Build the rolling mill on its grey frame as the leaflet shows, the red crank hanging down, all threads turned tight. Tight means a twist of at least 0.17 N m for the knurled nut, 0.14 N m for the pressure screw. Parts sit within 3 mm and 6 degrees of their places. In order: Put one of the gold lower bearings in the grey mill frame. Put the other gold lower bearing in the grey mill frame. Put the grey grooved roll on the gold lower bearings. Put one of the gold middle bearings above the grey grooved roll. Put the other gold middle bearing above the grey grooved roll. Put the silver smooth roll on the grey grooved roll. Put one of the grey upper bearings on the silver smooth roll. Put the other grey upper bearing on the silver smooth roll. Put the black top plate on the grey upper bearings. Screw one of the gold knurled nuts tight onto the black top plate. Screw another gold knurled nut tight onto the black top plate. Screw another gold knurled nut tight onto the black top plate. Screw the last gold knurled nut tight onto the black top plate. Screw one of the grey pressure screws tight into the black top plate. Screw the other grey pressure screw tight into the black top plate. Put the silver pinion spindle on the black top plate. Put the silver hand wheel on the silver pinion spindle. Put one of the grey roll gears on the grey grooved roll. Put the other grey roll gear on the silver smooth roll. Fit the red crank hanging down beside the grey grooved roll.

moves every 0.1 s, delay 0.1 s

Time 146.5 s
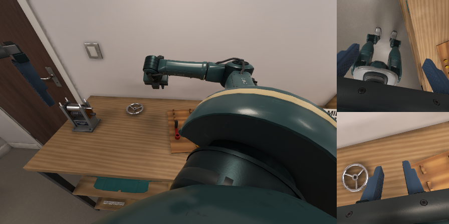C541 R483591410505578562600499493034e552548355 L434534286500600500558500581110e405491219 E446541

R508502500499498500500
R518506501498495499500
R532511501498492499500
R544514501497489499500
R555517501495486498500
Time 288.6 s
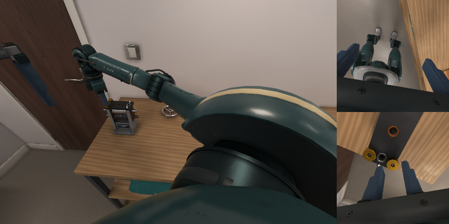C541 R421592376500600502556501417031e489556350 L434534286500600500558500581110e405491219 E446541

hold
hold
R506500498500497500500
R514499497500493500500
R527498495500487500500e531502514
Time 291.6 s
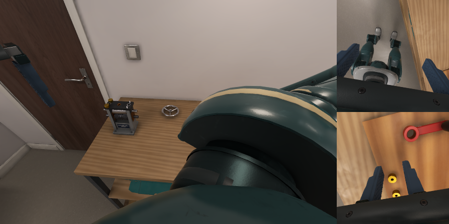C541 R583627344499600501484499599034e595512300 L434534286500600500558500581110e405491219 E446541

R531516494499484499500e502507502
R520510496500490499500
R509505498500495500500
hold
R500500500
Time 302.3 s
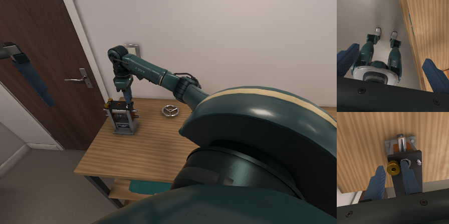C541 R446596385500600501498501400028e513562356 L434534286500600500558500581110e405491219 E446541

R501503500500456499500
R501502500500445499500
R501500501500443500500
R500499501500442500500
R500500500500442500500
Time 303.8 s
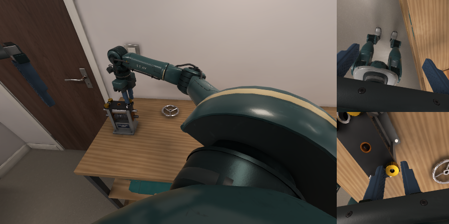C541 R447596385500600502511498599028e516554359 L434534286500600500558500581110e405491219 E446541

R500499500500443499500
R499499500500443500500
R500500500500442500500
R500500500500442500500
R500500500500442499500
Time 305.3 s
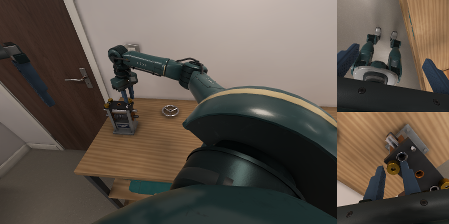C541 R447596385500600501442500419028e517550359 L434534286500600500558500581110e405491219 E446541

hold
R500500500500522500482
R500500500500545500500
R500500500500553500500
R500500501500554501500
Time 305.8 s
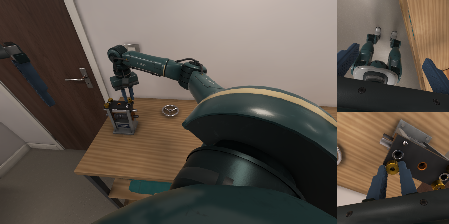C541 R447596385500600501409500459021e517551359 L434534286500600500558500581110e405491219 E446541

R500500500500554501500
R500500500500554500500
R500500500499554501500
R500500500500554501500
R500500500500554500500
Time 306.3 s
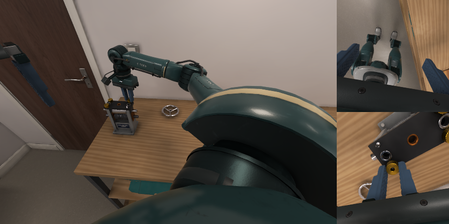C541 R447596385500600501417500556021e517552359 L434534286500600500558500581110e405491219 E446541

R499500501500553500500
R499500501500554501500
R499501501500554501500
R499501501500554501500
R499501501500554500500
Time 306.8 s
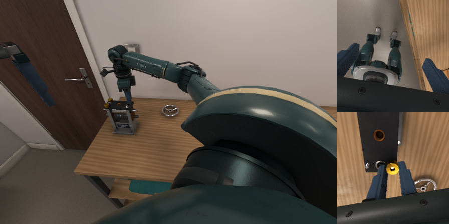C541 R447596385500600501503499600021e516554359 L434534286500600500558500581110e405491219 E446541

R499501501500554500500
R499501501500554501500
R499501502500554501500
R499501502500553500500
R499501502500554500500e498507498
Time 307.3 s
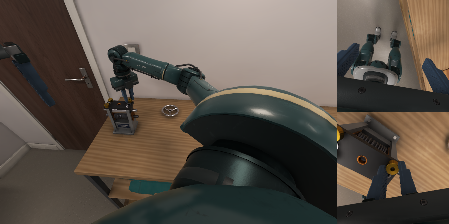C541 R447596385501600500586499551021e515555358 L434534286500600500558500581110e405491219 E446541

R499501502500554501500
R500501502501554500500
R500501502500554500500
R500501502500554500500
R500501502500554500500
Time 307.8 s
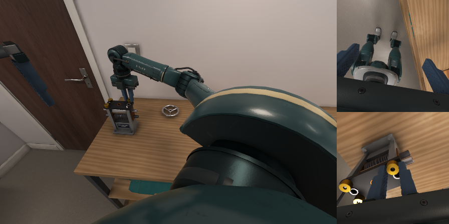C541 R447596385500600500589500454021e514558358 L434533286500600500558500581110e405491219 E446541

R500501502501554500500
R500501502501554500500
R501501502500554500500
R501501501500550500500
R501501501500532500500
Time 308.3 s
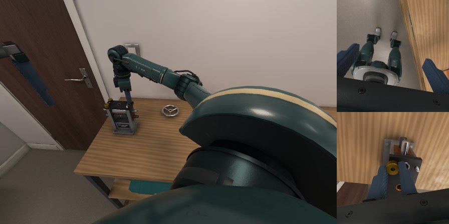C541 R447596385500600500510500400021e513561357 L434534286500600500558500581110e405491219 E446541

hold
hold
hold
R501501501500500500510
R501501501500500500507
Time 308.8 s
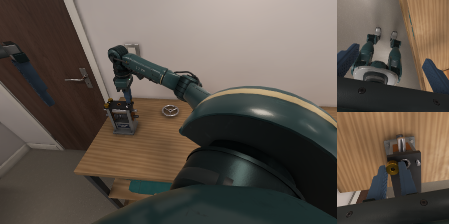C541 R447596385500600500499500400027e514561357 L434534286500600500558500581110e405491219 E446541

hold
hold
R499500500500487500500
R500500500500464499500
R500500500501448499500
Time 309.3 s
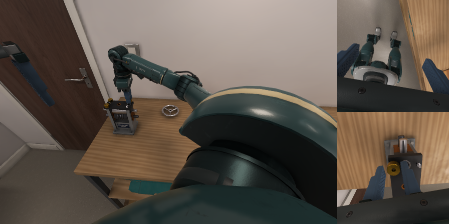C541 R447596385500600500524500403028e513560357 L434534286500600500558500581110e405491219 E446541

R500500500501442500500
R500499500500442500500
R500499500500442500500
R500500500500442500500
R500500500501442500500
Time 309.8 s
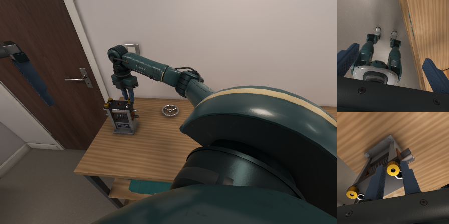C541 R447596385500600501597500476028e515557358 L434534286500600500558500581110e405491219 E446541

R500500500501442500500
R500500500500442500500
R500500500500442500500
R500500500500442500500
R500500500500442500500
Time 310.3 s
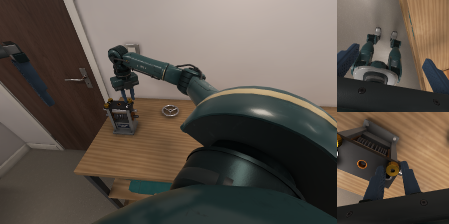C541 R447596385500600501566500575028e516555358 L434534286500600500558500581110e405491219 E446541

R500500501501442500500
R500500500501442500500
R500500499500442500500
R500500500500442500500
R500500501501443500500
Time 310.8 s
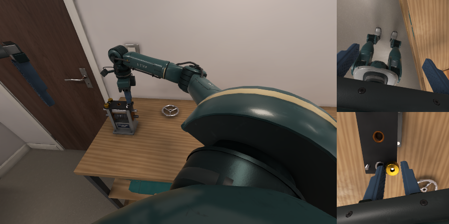C541 R447596385499600501464499593028e517553359 L434534286500600500558500581110e405491219 E446541

R499500500501443500500
R500500499500442499500
R500500500500442499500
R500500500500442500500
R500500500500442500500
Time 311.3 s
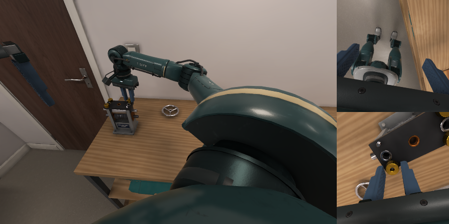C541 R447596385500600500401500512028e517551359 L434534286500600500558500581110e405491219 E446541

R500499500500442500500
R500500500500442500500
R500501500501442500500
R500500500501455500500
R500499500500478500500
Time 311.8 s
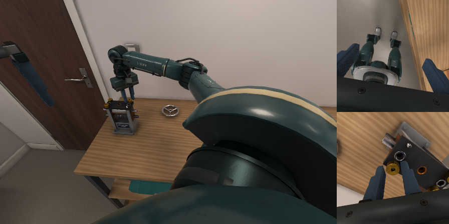C541 R447596385500600500437500422028e517550359 L434534286500600500558500581110e405491219 E446541

hold
hold
hold
R500500500500522500482
R500500500500545500500
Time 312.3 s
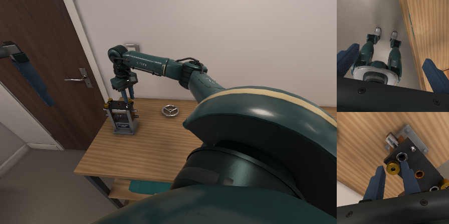C541 R447596385500600500432500427023e517550359 L434534286500600500558500581110e405491219 E446541

R500501500500553500500
R500501500500554500500
R500501500500554500500
R500501500500554500500
R500501500499554500500
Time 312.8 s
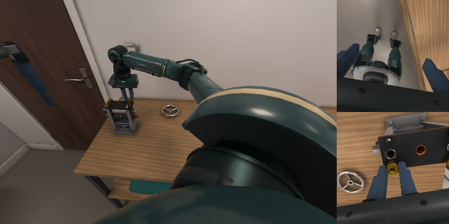C541 R447596385500600501402500519021e517551359 L434534286500600500558500581110e405491219 E446541

R500501500499554500500
R500501500500554500500
R499501500500554500500
R499501501500553500500
R499501501500554500500
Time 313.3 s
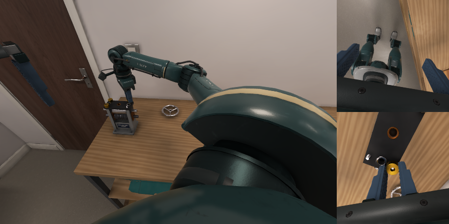C541 R447596385500600501463499593021e516553359 L434533286500600500558500581110e405491219 E446541

R499501501500554500500
R499501501500554500500
R499501501500554500500
R499501501500554500500
R499501501500554501500e499508498
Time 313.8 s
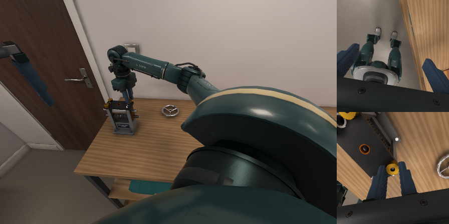C541 R447596385501600500560499580021e515554359 L434533286500600500558500581110e405491219 E446541

R499501502500554501500
R499501502500554500500
R500501502500554500500
R500501502500554500500
R500501502500554500500
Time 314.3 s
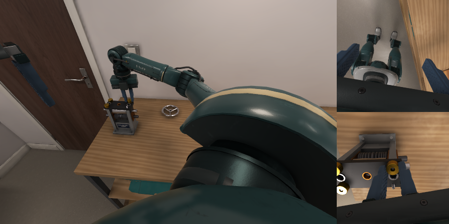C541 R447596385500600500600500492021e515557358 L434534286500600500558500581110e405491219 E446541

R500501502501554500500
R500501502501554500500
R500501502500554500500
R501501502500554500500
R501501501500554500500
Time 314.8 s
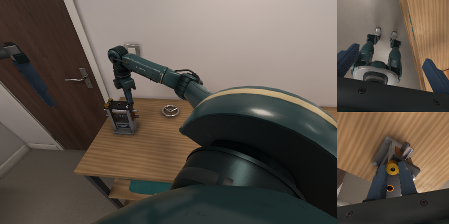C541 R447596385500600500546500411021e514560357 L434534286500600500558500581110e405491219 E446541

R501501501500550499500
R501501501500531499500
R501501501500512500500
hold
hold
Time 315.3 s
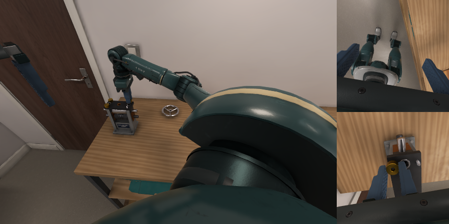C541 R447596385500600500499500400021e513561356 L434534286500600500558500581110e405491219 E446541

R501501501500499500510
R501501501500499500508
hold
hold
R499500500500496500500
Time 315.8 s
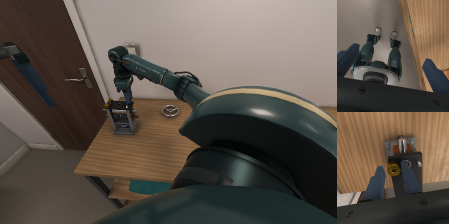C541 R447596385500600500499500400029e513561356 L434534286500600500558500581110e405491219 E446541

R500500500500476500500
R500500500500454500500
R500499500500444500500
R500500500501442500500
R500500500500442500500
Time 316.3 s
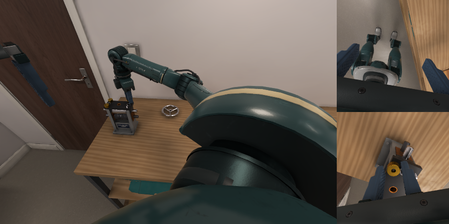C541 R447596385500600501570500429029e514559357 L434534286500600500558500581110e405491219 E446541

R500500500500442500500
R500500500500442500500
R500500500500442500500
R500500500500442501500
R500500500500442501500
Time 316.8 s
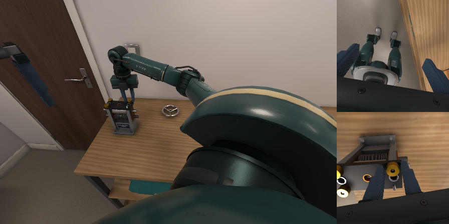C541 R447597385500600500596500530029e515556358 L434534286500600500558500581110e405491219 E446541

R500499500500442500500
R499500500500443500500
R499500500500442500500
R500500500501442500500
R501500500500442500500
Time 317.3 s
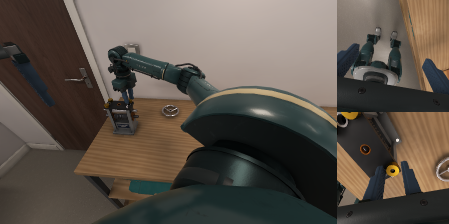C541 R447596385500600500518499598029e516554358 L434534286500600500558500581110e405491219 E446541

R501500500500442500500
R500500500500442500500
R500500500500442500500
R499500500500442500500
R500500500500442500500
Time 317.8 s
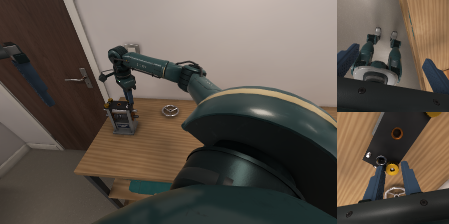C541 R447596385501600500421500561029e516552359 L434534286500600500558500581110e405491219 E446541

R500500500500442500500
R500500500500442500500
R500500500500442500500
R500500500500442500500
R500500500500442500500
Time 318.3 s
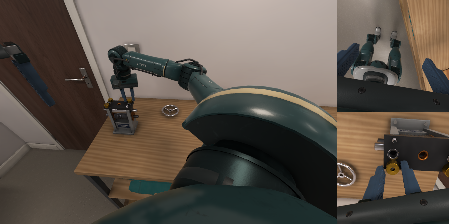C541 R447596385500600500409501458029e517550359 L434534286500600500558500581110e405491219 E446541

R500500500500446500500
R500500500500466500500
hold
hold
R500500500500500500500
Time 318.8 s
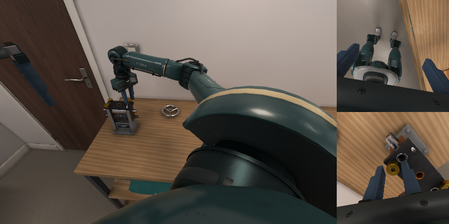C541 R447596385500600500442500418029e517550359 L434534286500600500558500581110e405491219 E446541

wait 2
R500500500500523500481
R500500500500545500500
R500500500500553500500
R500500501500554500500
R500500501500554500500
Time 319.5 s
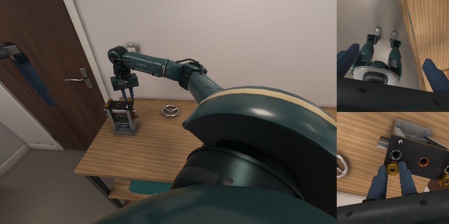C541 R447596385500600500402500478021e517551359 L434534286500600500558500581110e405491219 E446541

R500500501500554500500
R500500501500554500500
R500500501500554500500
R500500501501554500500
R500500501501554500500
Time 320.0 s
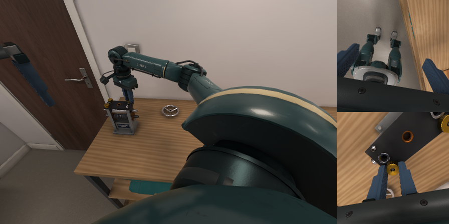C541 R447596385500600500430500571021e516552359 L434534286500600500558500581110e405491219 E446541

R500500501500554500500
R500500501500554500500
R500500501500554500500
R499500501500554500500
R500500501500554500500
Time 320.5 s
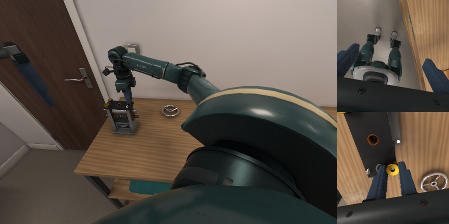C541 R447596385501600500523500597021e516554359 L434534286500600500558500581110e405491219 E446541

R500500501501554500500e498508498
R500500501501554500500
R500500501500554500500
R500501502500554500500
R500501502501554500500
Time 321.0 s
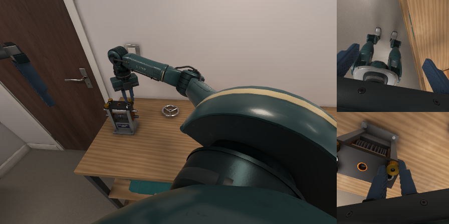C541 R447597385501600500595499532021e515557358 L434534286500600500558500581110e405491219 E446541

R500501502501554500500
R500501502500554500500
R500501502500554500500
R500501501500554500500
R500501501501554499500
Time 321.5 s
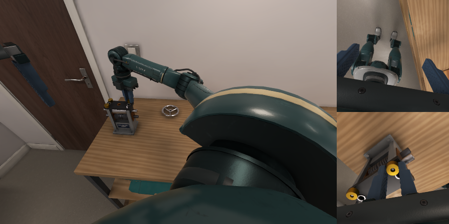C541 R447597385500600500577500437021e514559357 L434534286500600500558500581110e405491219 E446541

R500501501500554499500
R501501501500554500500
R501501501500550500500
R501501501500532500500
R501501501500512500500
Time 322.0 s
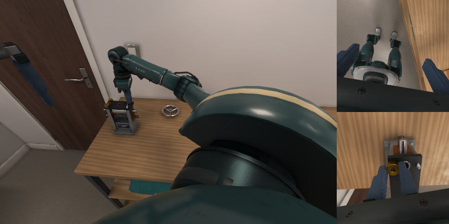C541 R447597385500600500501500400021e513562356 L434534286500600500558500581110e405491219 E446541

hold
hold
R501501501500499499510
R501501501500499499508
hold
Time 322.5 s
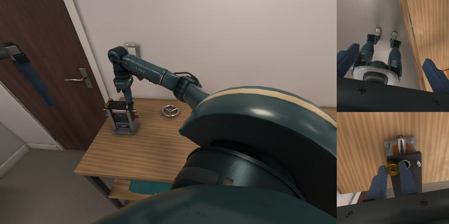C541 R447597385501600500499500400029e513562356 L434534286500600500558500581110e405491219 E446541

hold
R499500500500496500500
R499500500500476501500
R500500500500454501500
R500499500500444500500
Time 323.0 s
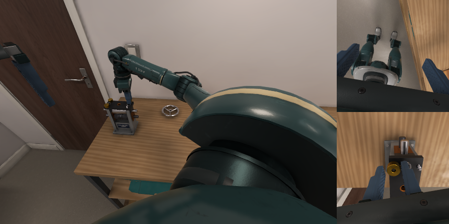C541 R447597385500600500534500406029e514561357 L434534286500600500558500581110e405491219 E446541

R500499500500442500500
R500500500500442500500
R500500500500442500500
R500500500500442500500
R500500500500442500500
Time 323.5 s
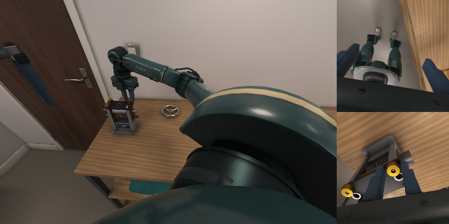C541 R447597385501600500599499487029e514557358 L434534286500600500558500581110e405491219 E446541

R500500500500442500500
R500500500500442500500
R500500500500442500500
R500500500500442500500
R500500500499442500500
